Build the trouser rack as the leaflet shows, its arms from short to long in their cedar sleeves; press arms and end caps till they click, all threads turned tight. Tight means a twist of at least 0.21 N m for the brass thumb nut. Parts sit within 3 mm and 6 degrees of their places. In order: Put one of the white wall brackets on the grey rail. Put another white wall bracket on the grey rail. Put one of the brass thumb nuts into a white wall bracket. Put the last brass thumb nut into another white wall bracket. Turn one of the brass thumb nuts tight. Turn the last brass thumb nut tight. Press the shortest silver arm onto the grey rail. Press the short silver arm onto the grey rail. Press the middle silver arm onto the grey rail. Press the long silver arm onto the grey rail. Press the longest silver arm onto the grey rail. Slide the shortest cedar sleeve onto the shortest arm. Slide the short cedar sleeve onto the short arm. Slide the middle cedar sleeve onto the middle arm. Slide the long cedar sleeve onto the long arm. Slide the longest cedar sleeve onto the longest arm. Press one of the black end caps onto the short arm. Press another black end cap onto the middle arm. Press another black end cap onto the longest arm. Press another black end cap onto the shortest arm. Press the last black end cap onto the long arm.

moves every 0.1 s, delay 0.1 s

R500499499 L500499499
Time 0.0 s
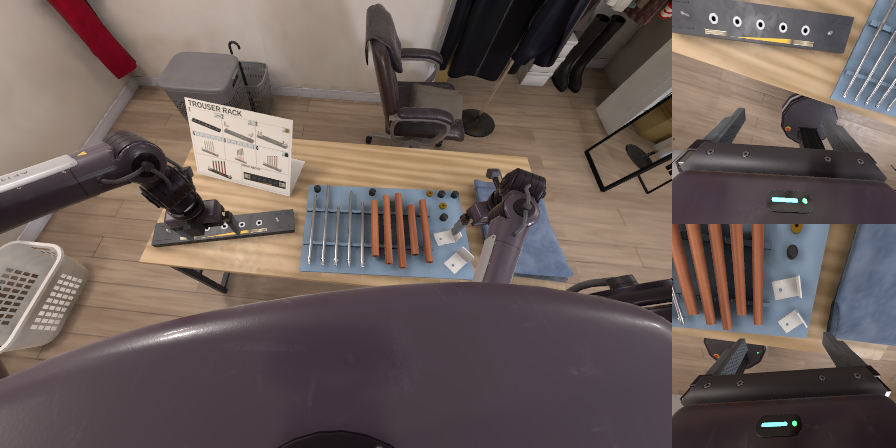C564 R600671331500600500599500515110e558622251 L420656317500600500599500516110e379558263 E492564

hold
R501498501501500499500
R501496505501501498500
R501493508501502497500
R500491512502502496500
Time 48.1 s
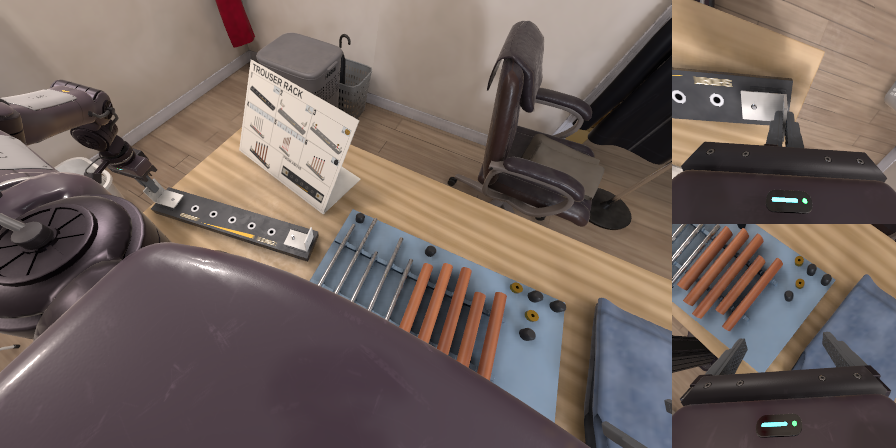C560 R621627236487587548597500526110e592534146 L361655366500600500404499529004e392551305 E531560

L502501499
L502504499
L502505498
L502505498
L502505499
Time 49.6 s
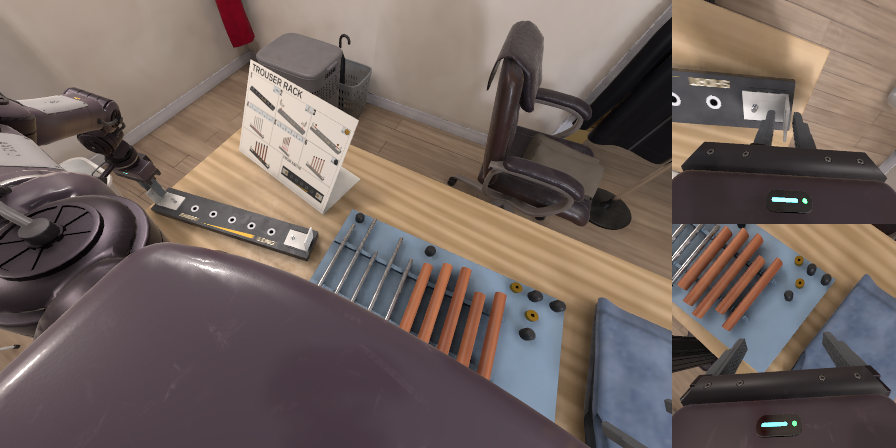C560 R621627236487587548597500526110e592534146 L362659366500600500404500529028e393552307 E531560

hold
hold
hold
L500492499
L500485499
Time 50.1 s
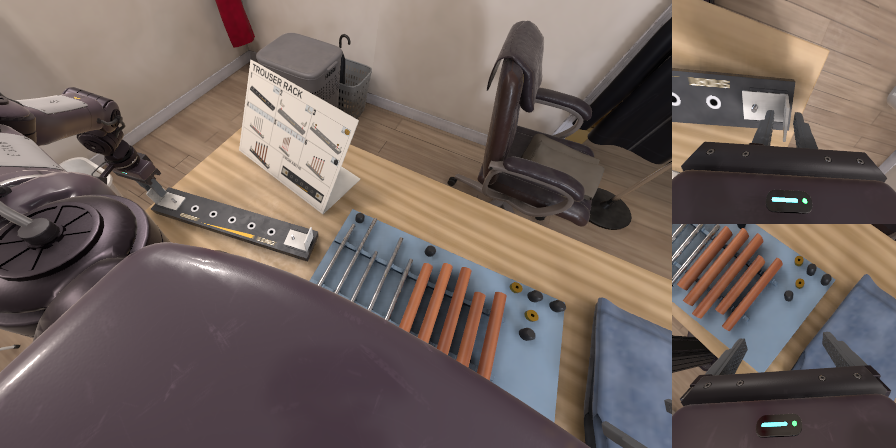C560 R621627236487587548597500526110e592534146 L362658366500600500404500529028e393552307 E531560

L502479499500498500500
L505475498500495500513
L516477497500489500500
L528482496500483500500
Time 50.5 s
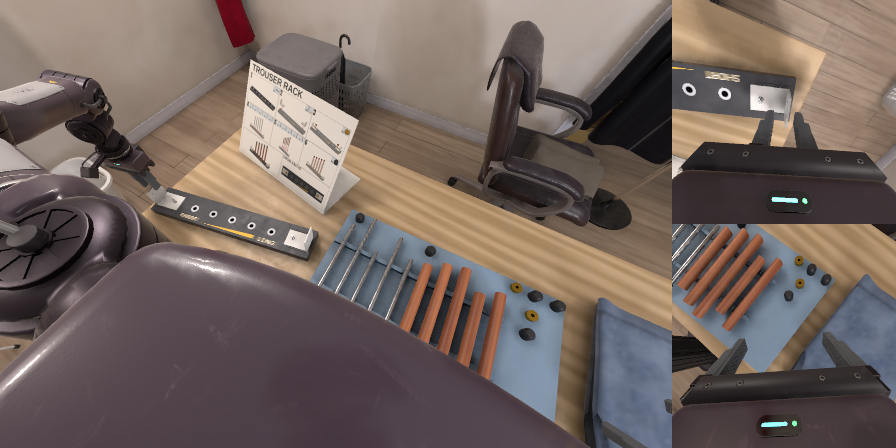C560 R621627236487587548597500526110e592534146 L365648366500600500402500521028e389550301 E531560

L539486495500480500500
L547490493500479500500
L553493491500479499500
L557494489499479499500
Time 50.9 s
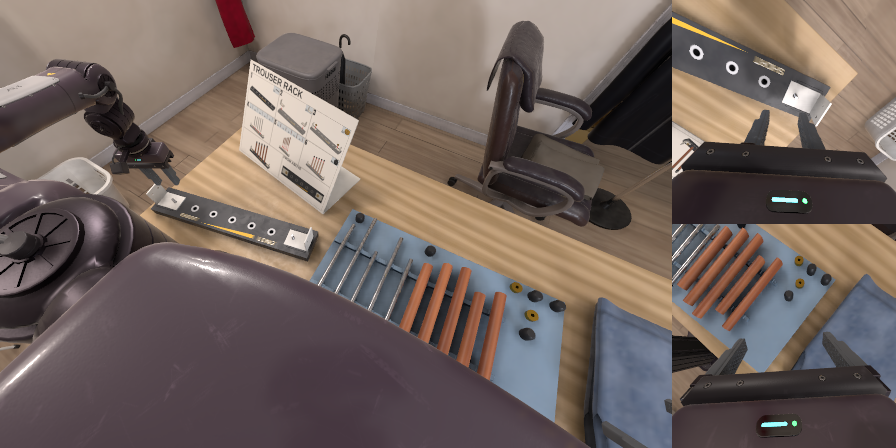C560 R621627236487587548597500526110e592534146 L382644364500600500400500493041e386550295 E531560

L558496487499478500500
L559497487500478500500
L559497485500478499500
L559498484500478499500
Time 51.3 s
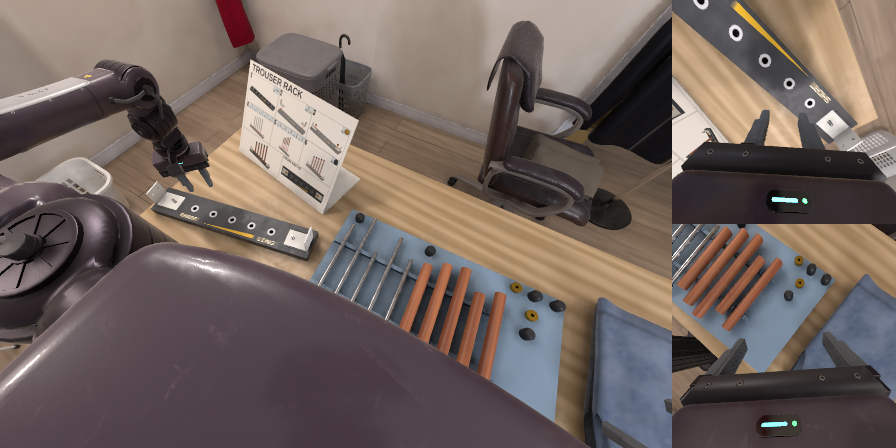C560 R621627236487587548597500526110e592534146 L408643359499600500408500461041e385550293 E531560

L559499484500478500500
L557499484500478500500
L557499484500478499500
L557499484500478499500
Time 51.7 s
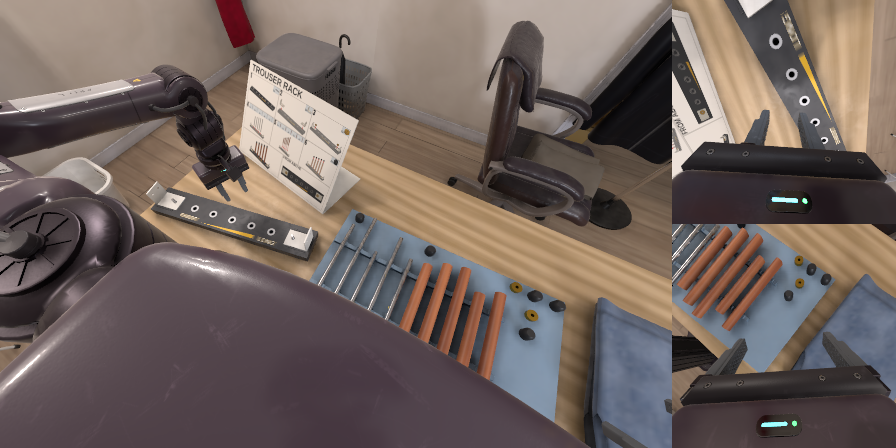C560 R621627236487587548597500526110e591534146 L437642352500600500428500430041e389550302 E531560

L557499484499478499500
Re500500499 L556499485500478500500e526495534
L557500485500478500500
L558499487500479500500
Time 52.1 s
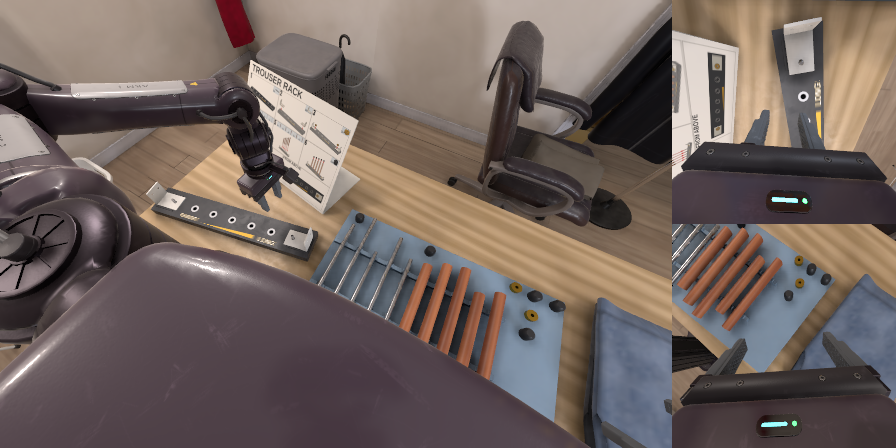C560 R621627236487587548597500526110e591534146 L462642346500600501455500411041e400548317 E531560

L559501486499478499500
L560500488500478499500e548499534
L560501491500478500500e554499531
L560502493500478500500e558502526
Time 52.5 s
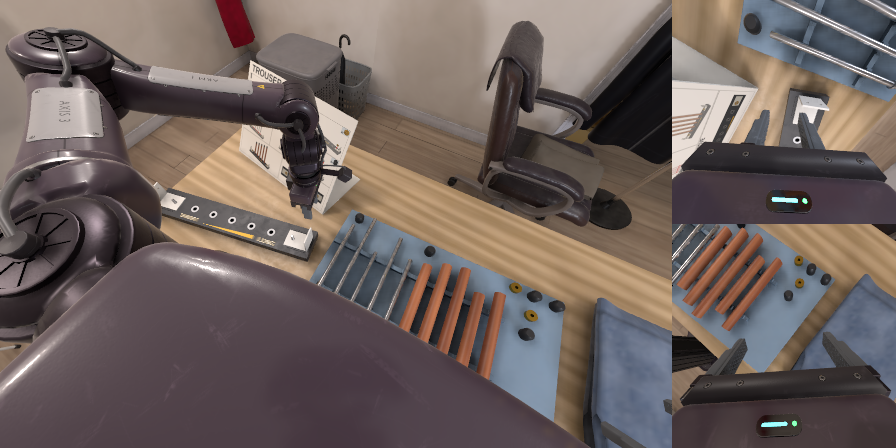C560 R621627236487587548597500526110e591534146 L486643342500600500482500402041e415548329 E531560

L560502496500479499500e558505520
L561502500500479499500e558506514
L560504504500479500500e562507509
L559504507500480500500e561501503
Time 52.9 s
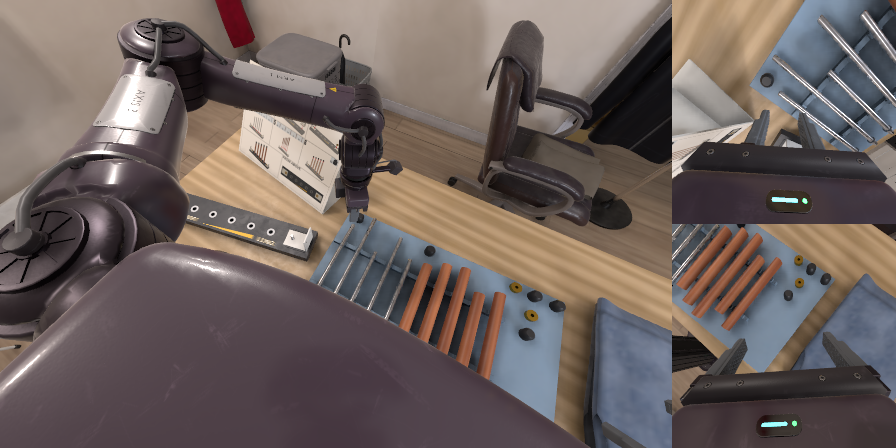C560 R621627236487587548597500526110e591534146 L513644342500600500515500401041e441549338 E531560

L554504511500481499500e557499499
L548505513501483499500e551499494
L539504513501486499500e545498493
L530503513500489499500e535499491
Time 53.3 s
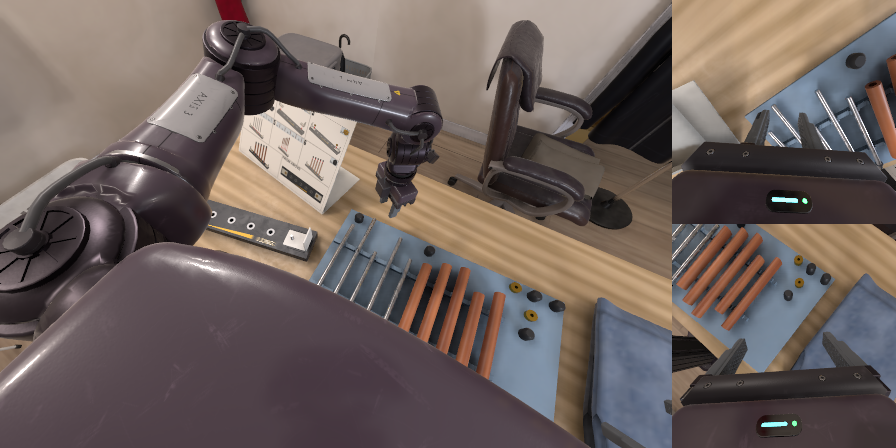C560 R620628236487587548597500526110e590534146 L536647347499600500542500409041e466550339 E531560

L520502510
L511501506
L504500503
hold
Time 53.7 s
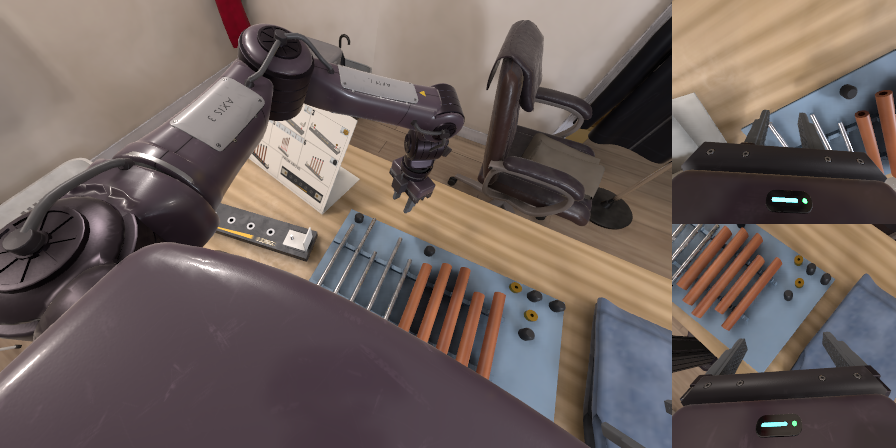C560 R620627236487587548597500526110e590534146 L544648351500600499548499412041e477550336 E531560

hold
hold
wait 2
L497500500
hold
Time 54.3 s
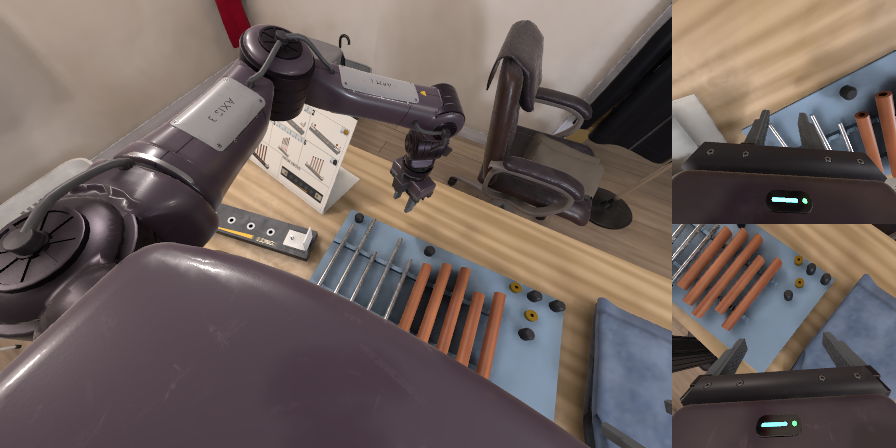C560 R620627236487587548597500526110e590534146 L544648351500600500548500412041e477550336 E531560

L498500500
hold
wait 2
B500498493
B501495479
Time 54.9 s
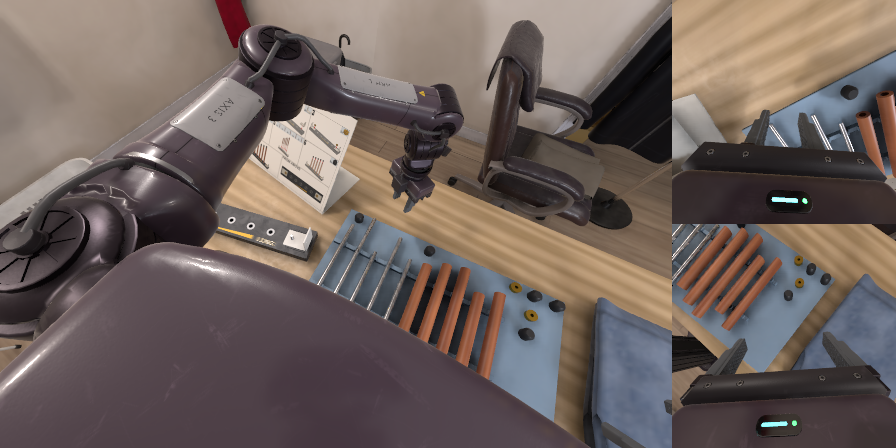C560 R620627236487587548597500526110e590534145 L544648352500600499548499412041e478550336 E531560

B502492464
B502489452
B503486443
B503484435
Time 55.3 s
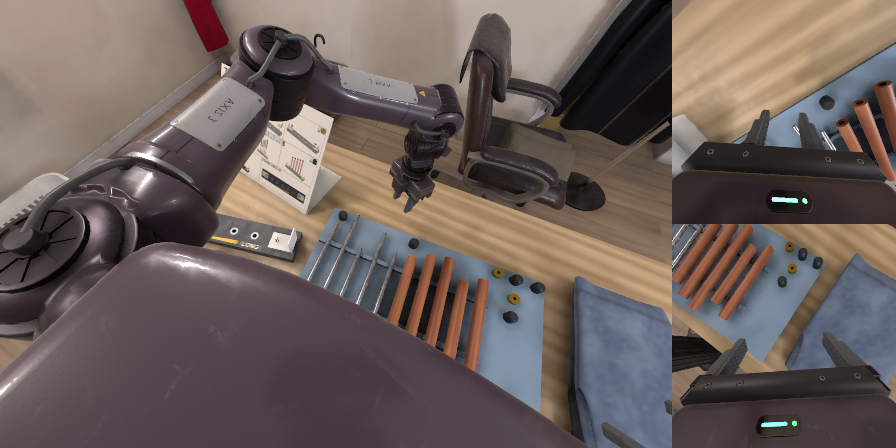C560 R621627236487587548597500526110e590534143 L544648351500600499548499412041e481550336 E531560

B503483430
B503483429
B503484431
B502485435
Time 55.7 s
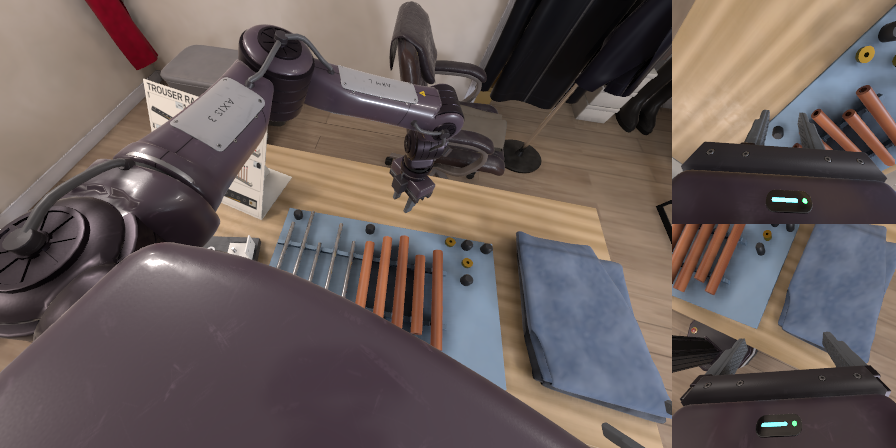C560 R620627236487587548597500526110e590534146 L544648351500600499548500412041e477550336 E531560

B502486443
B502489454
B502492467
B501496481
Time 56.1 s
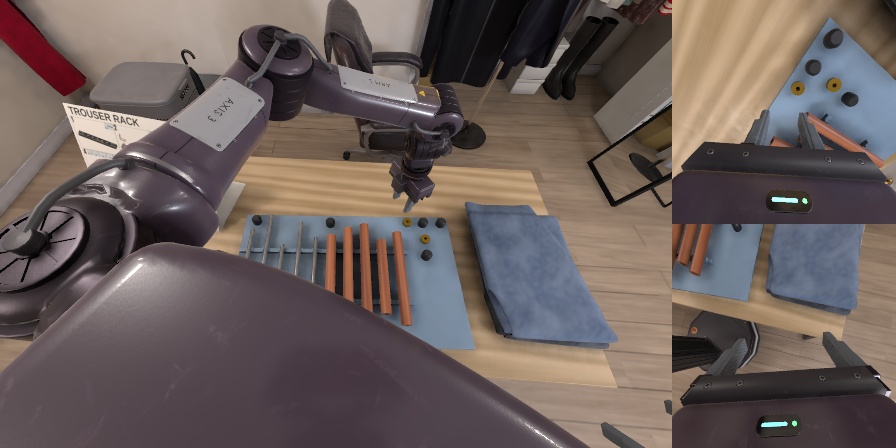C560 R620627236487587548597500526110e590534146 L544648352500600500548500412041e476550336 E531560

hold
hold
hold
hold
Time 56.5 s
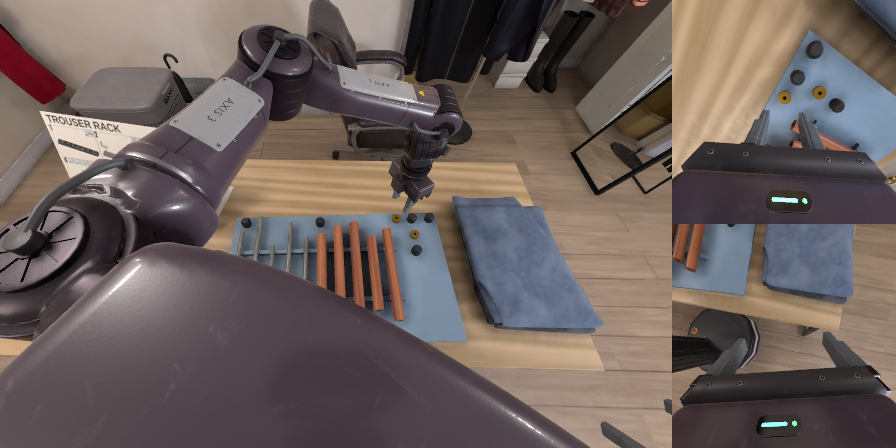C560 R620627236487587548597500526110e590534146 L544648352500600499548499412041e477550336 E531560

hold
L501506499500503500500
L502513500500505500500
L501517501
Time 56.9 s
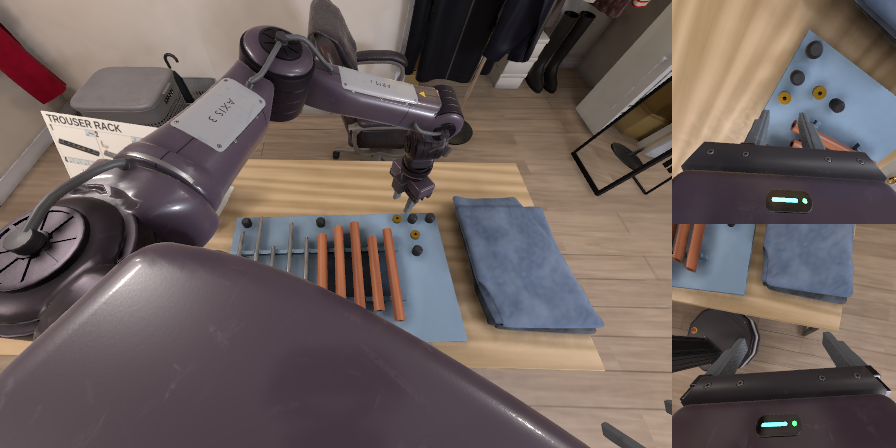C560 R620627236487587548597500526110e590534146 L544650352500600499545499411041e478552335 E531560

L500516501
L501513500500498500500
L501509498500496500500
L500505498
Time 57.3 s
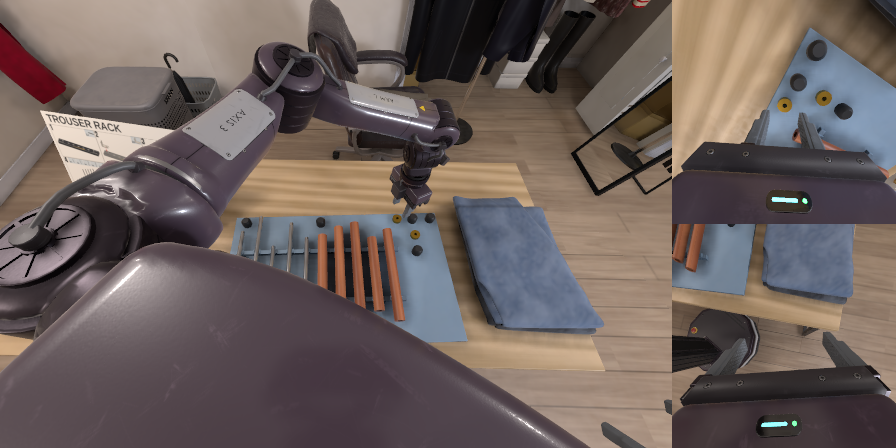C560 R620627236487587548597500526110e590534146 L545657352500600499546499411041e481556334 E531560

hold
hold
L498499500
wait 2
L498506499501499499500
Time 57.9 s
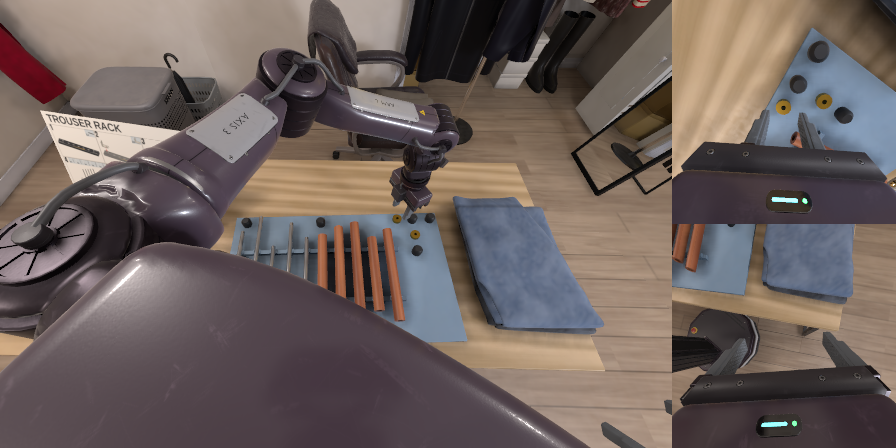C560 R620627236487587548597500526110e590534146 L545658352500600499547499412041e481556334 E531560

L497513499
L496521499
L498525500
L499521500
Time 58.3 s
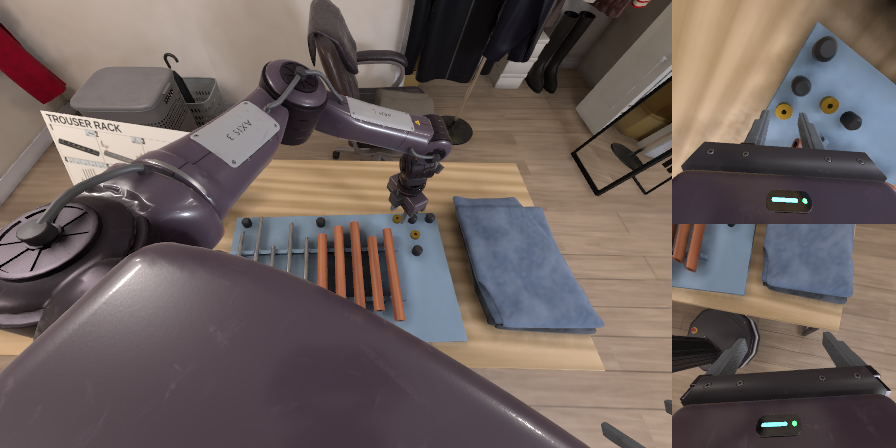C560 R620627236487587548597500526110e590534146 L545666352500600500548500412041e482561333 E531560

R499499500 L499513500
L499505500
hold
hold
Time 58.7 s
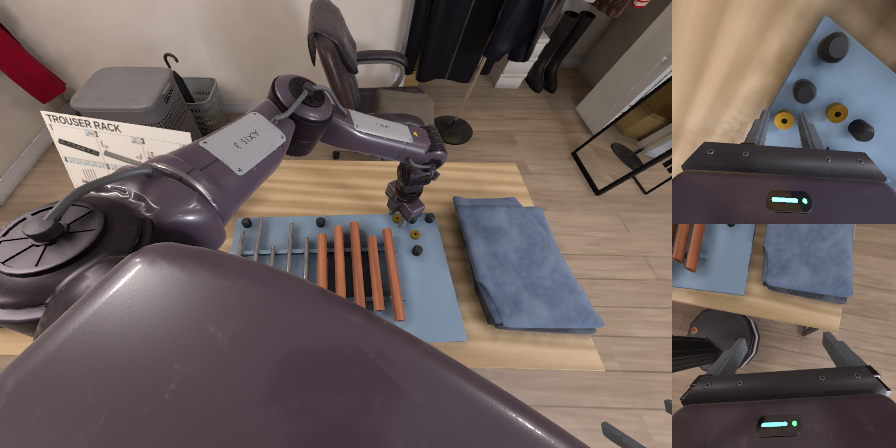C560 R620627236487587548597500526110e590534146 L545670352500600500548500412041e483564332 E531560

L498500499500500500460
hold
L499499500
hold
hold
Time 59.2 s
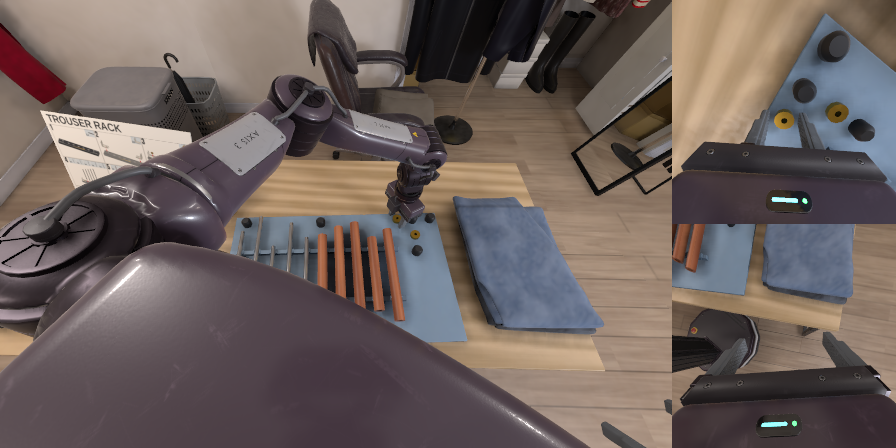C560 R620627236487587548597500526110e590534146 L545670352500600500548500412028e483564332 E531560

hold
hold
hold
R497498503498500499500 L499493499
R495498509496499499500 L498485499
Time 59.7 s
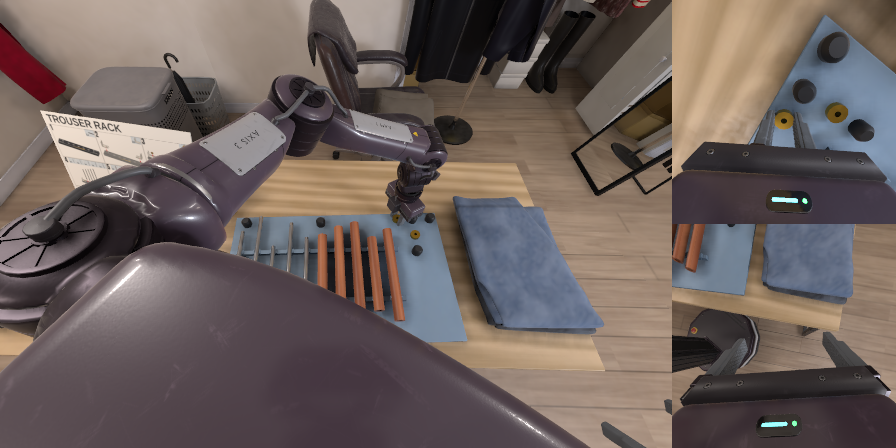C560 R620627236487587548597500526110e590534146 L545670352500600500548500412025e483564332 E531560

R491506519494496498500 L497476501501500499500e492483506
R487515527493491498460 L494470502501500498500
R484521531493483497460 L485470504502500496500
R483523532493477496460 L475472506503500494500
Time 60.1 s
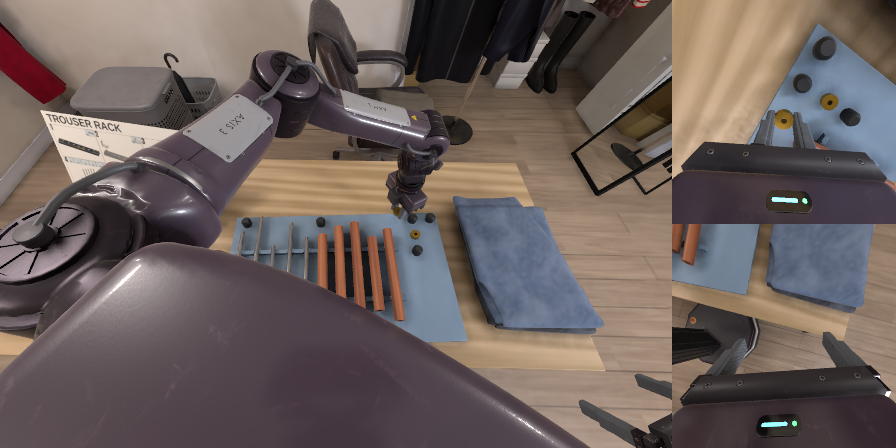C560 R616631246485591538593500536110e600537152 L543659352503600502548500412025e478557335 E531560

R481522532493474496500 L465477507503501493500
R479521532494472495460 L458482506503502494500
R479519532495471495460 L455486504502503494500e443489502
R479518531495471494471 L453489502502503494500e442490497
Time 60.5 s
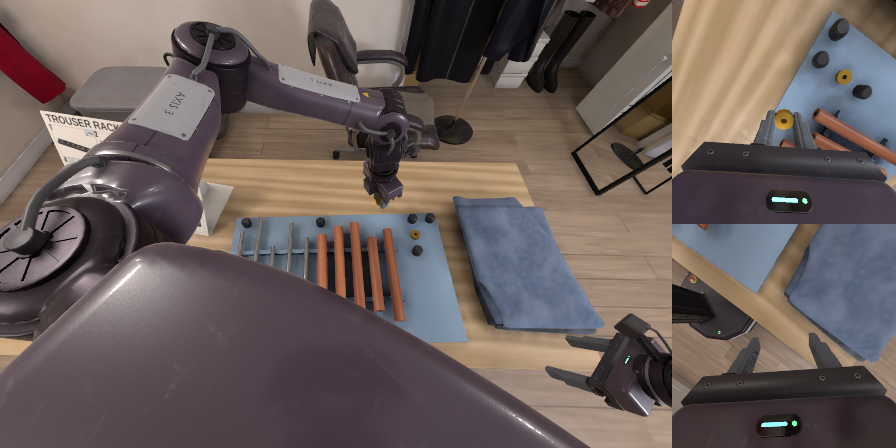C560 R608642260479595522571500571070e617548172 L528650355512599507546500411025e455551339 E531560

R478516532496470493500 L453491500503503494500e441493491
R476515533497468493500 L453491499503503494500
R475512535497467493500e507519565 L452491497502502494500
R474510537498465493500e501514569 L453492495502502495500
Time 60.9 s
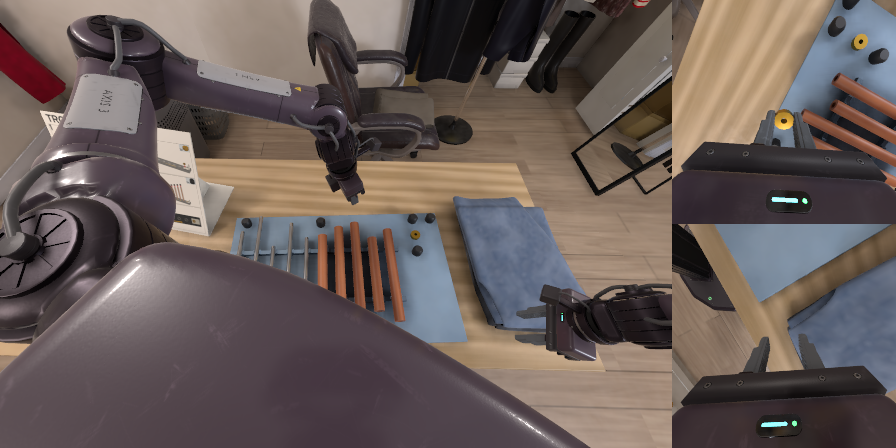C560 R596650276482598505524500597042e625562204 L504645354523597511542500409025e421547332 E531560

R473508539500463492500e496501571 L455492494502503495500
R472506540501462493500e491490571 L456491493501503495500
R471503543502460493500e484485571 L456490492501503496500
R470501545502458493500e477488567 L457489491502503496500
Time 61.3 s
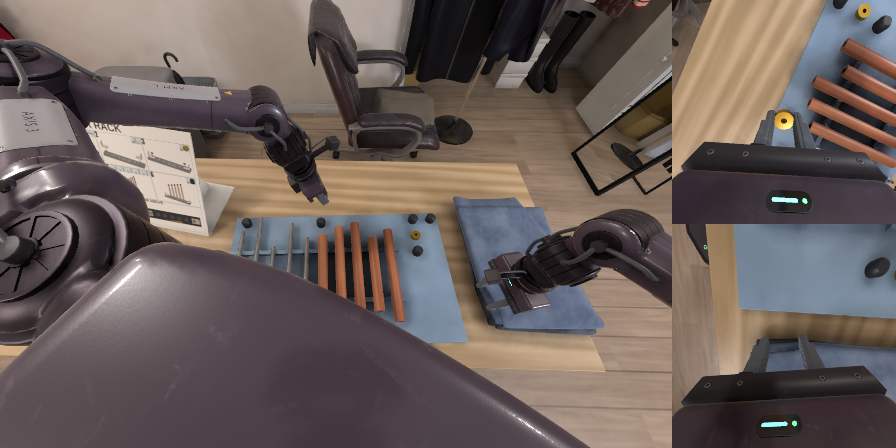C560 R586653292491600498473500596042e623561227 L488642351530595512538500408025e404548320 E531560

R469499547503458494500e471493561 L458489490502503496500
R468499548504457496500e468495553 L459488488501503496500
R468499550503456498500 L459487487501503496500
R469499549501456499500 L459486487501503495500
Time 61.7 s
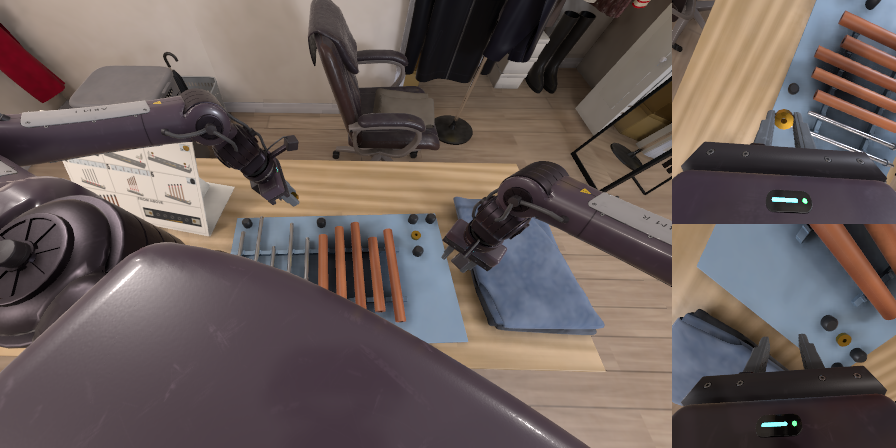C560 R570653316501600500415501552042e607556259 L467636346537592513533500406025e385552292 E531560

R472500547501458500500 L458485486501503495500
R476503541500461501500 L458484486502503496500e489507450
R483506531500467500500 L464485486501503496500e494507458
R490508520501474500500 L473487488501503496500e497501470
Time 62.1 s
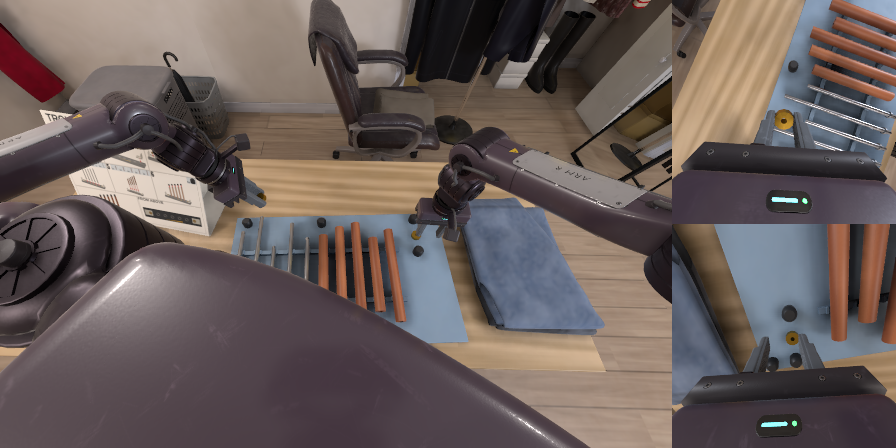C560 R560655334501600499400501496042e589555273 L449630340544589513529500404025e380555268 E531560

R496508510501482500500 L483490492501503497500e499498482
R500506503501489500500 L491493495501502498500e500501490
R500504500 L496496498
R500501499 L499499498500500499500
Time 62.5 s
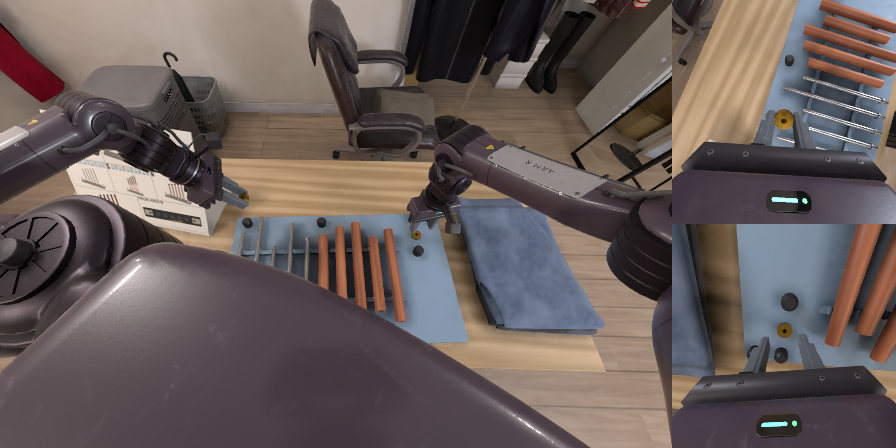C560 R558657337501600500403501477042e584556276 L444627338548587513526500403025e380554262 E531560

hold
hold
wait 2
R501499498 L501499498
L502499498
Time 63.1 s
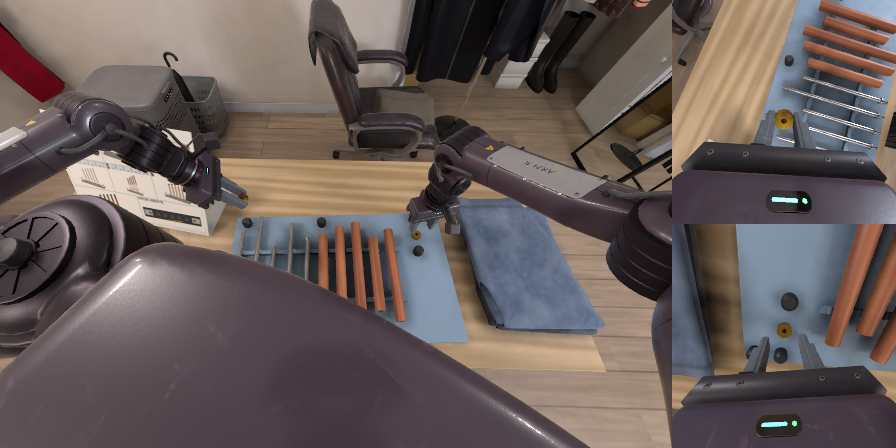C560 R558657337501600500403501477042e584556275 L444627338548587513526500403025e380554261 E531560

R501499498
hold
hold
hold
R500506500500499501500
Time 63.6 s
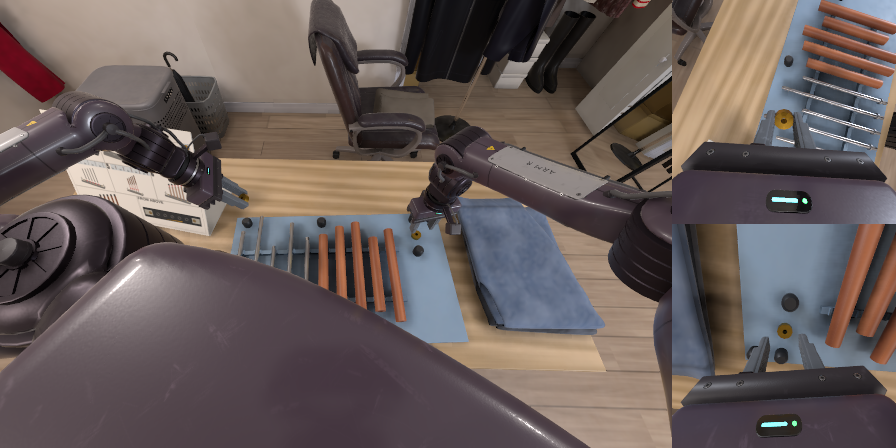C560 R559657337501600500403501477042e585556275 L444627337548587513526500403025e380554261 E531560

R499514500
R499521499
R499525499
R500521499
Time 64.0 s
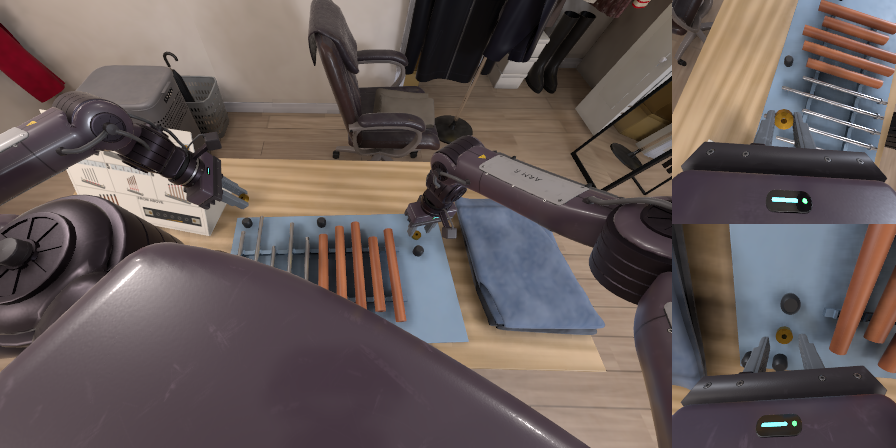C560 R558666337500600500403500476042e581561276 L444627338548587513526500403025e380554261 E531560

R500513498
R500505498
hold
hold
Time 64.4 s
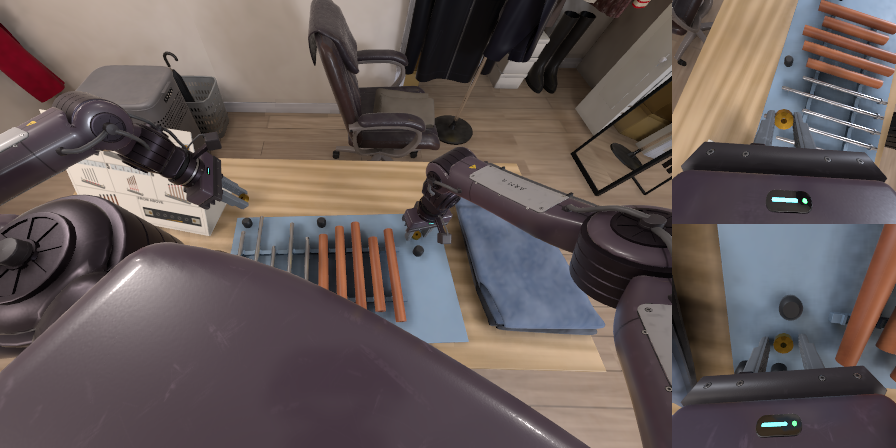C560 R558670337500600500403500476042e580564276 L444627337548587513526500403025e380554261 E531560

R501499499500500500460
hold
hold
hold
hold
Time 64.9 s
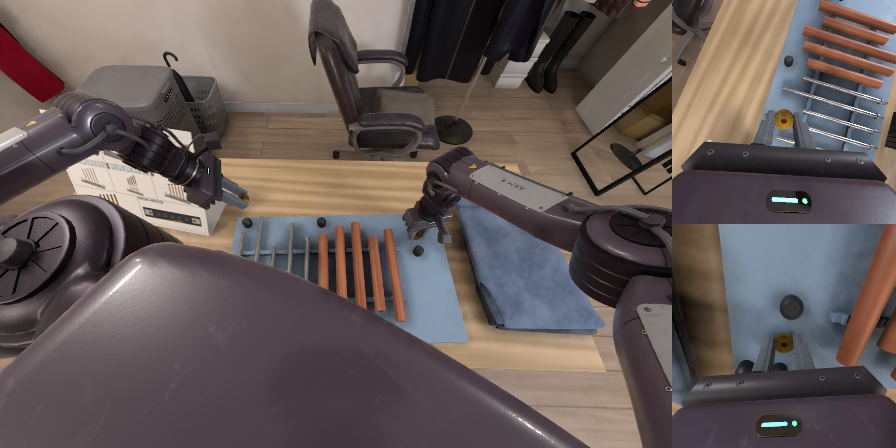C560 R558670338500600500403500476025e580564276 L444627337548587513526500403025e380554261 E531560

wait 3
R500493498
R500485498
R503477497500496500500
R507472494500489500500
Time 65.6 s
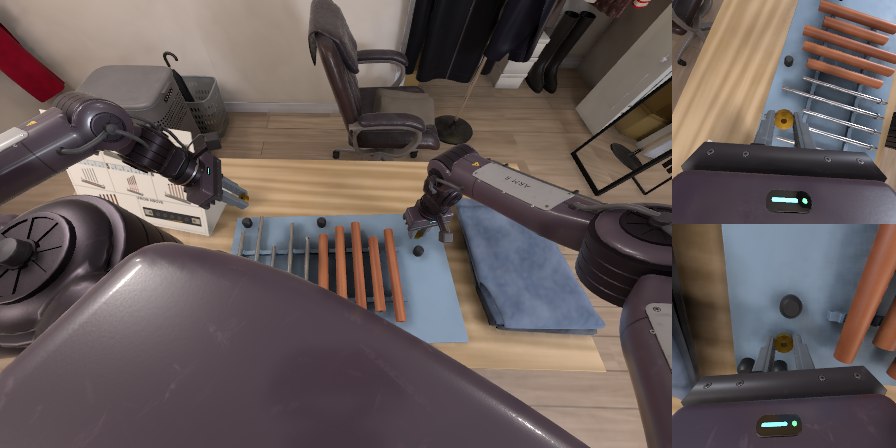C560 R558667337500600500403500476025e581562276 L444627337548587513526500403025e380554261 E531560

R519471487500480500500
R532473479499471501500
R543479470499465501500e535469478
R549485464500462500500
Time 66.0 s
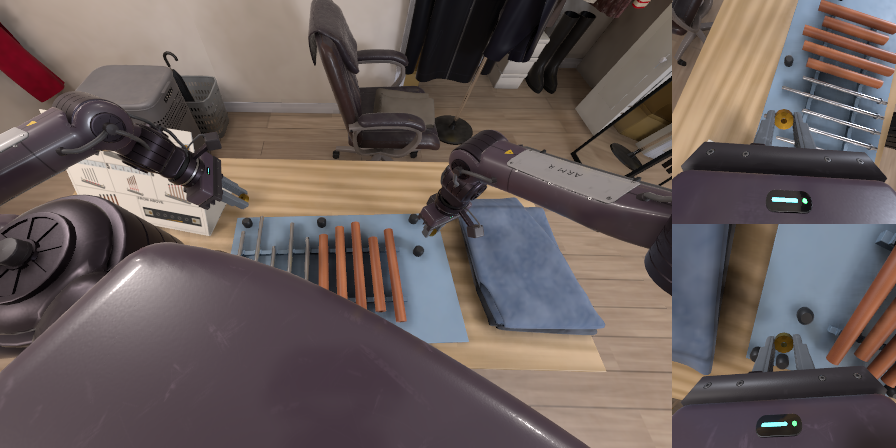C560 R566655333500600500414500449025e592551271 L445627337549586513526500403025e380554261 E531560

R548489463500463500500
R544491465499466500500
R536492471499471500500e522491474
R527494478500476500500
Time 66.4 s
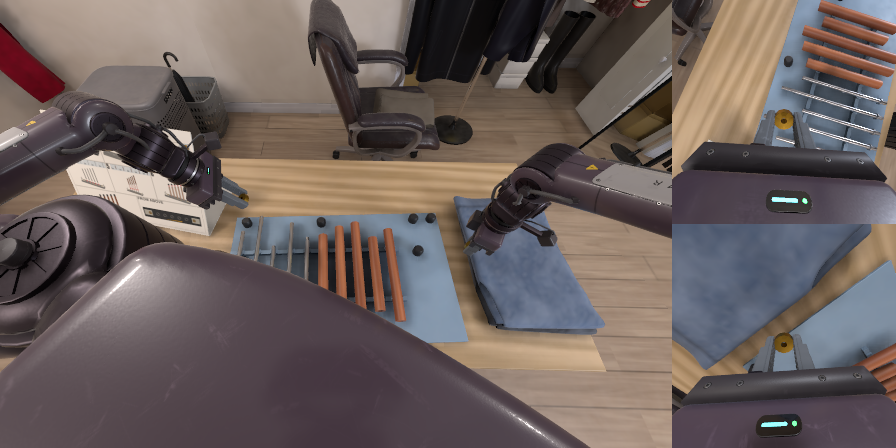C560 R589649317500600500459500409025e609538256 L444627338548587513526500403025e380554262 E531560

R517497486500483500500
R508497493500490500500
R503498496500496499500
hold
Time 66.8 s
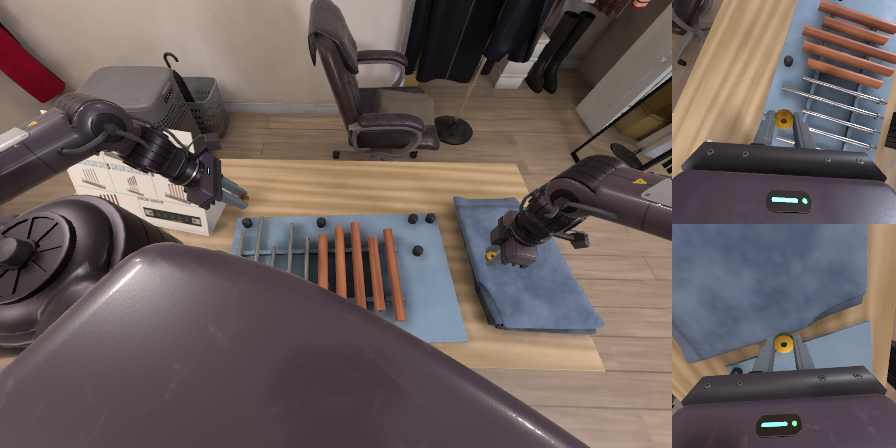C560 R595648312500600500480500402025e612537252 L444627338548587513526500403025e380554262 E531560

R500500499500500500500
hold
hold
B497504504
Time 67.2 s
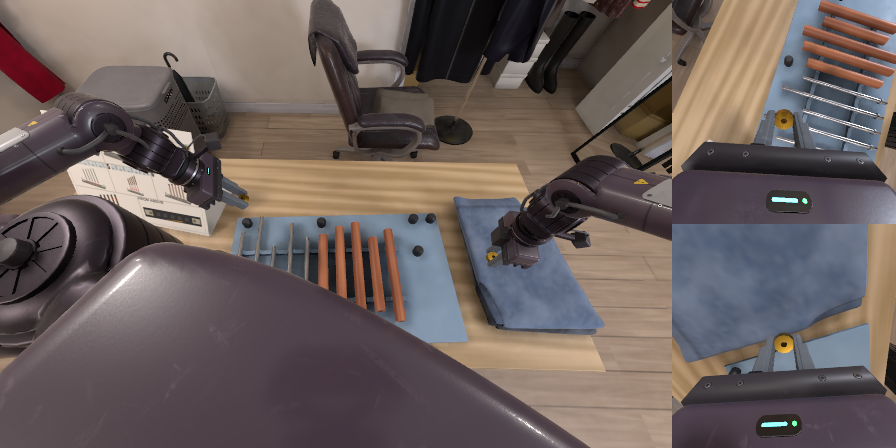C560 R595648312500600500481500402025e612537252 L444627338548587513526500403025e380554262 E531560

B493510511
B488517519
R497497499 B483524527
B478530534
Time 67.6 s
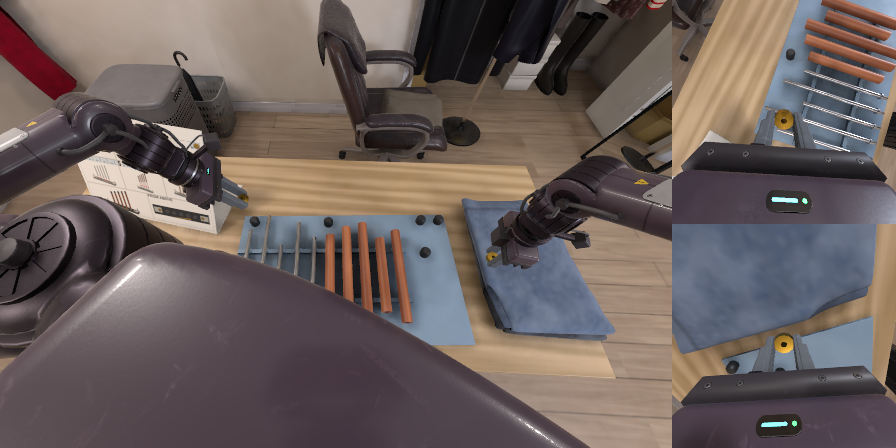C560 R594649312500600500480500402025e611537252 L443627337548587513526500403025e378554261 E531560

B474536541
B470541547
B467545551
B464548555
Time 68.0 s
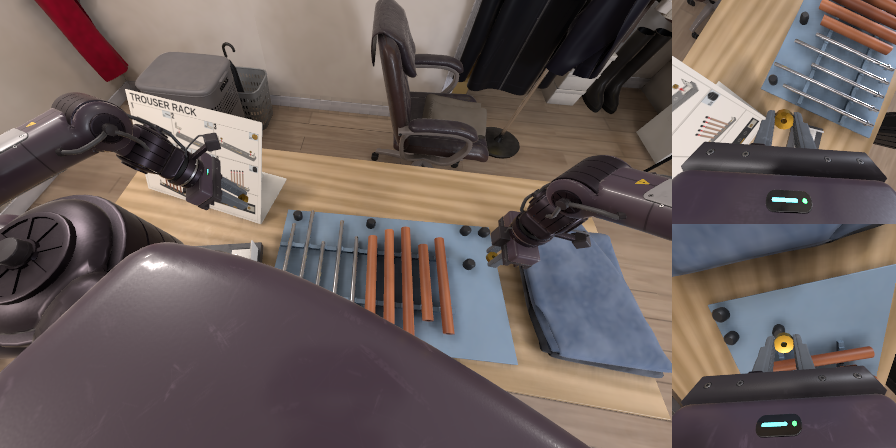C560 R595648311500600500480500402025e608537254 L444627337548587513526500403025e375554258 E531560

B461551559
B459553562
B459554563
B458554564
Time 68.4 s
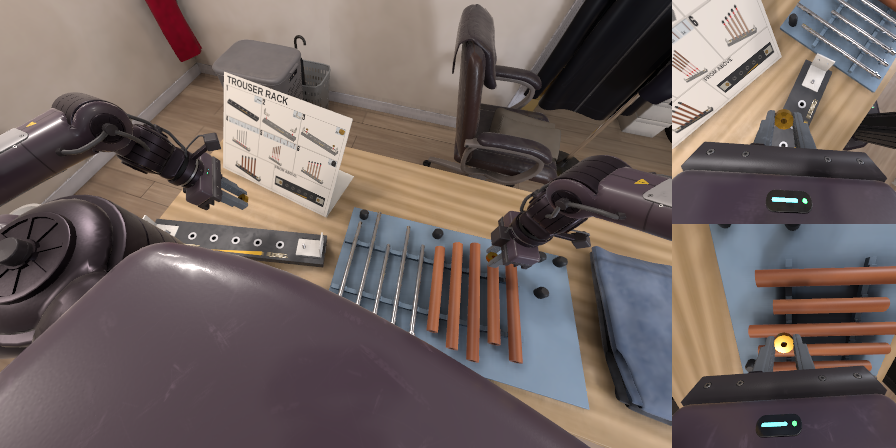C560 R595648311500600500480500402025e607537254 L444627337548587513526500403025e375554258 E531560

B458554563
B460553562
B462551559
B464548555
